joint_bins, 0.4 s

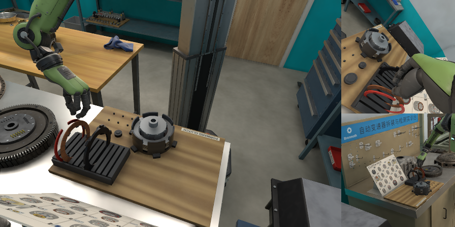R joints -58 68 42 62 29, 99 -659 179, 15 -19 -97, 78 62 0, 8, tips 15 35 125, 23 58 126, 6 58 125, -10 41 66. Torso joints 911. Base. Camera 633 -722 617, -60 46 -66, 56 83 7

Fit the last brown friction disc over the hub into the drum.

143 114 127 116 103 21 128 128 128 128 128 128 128 128 128 128 128 128 128 128 128 128
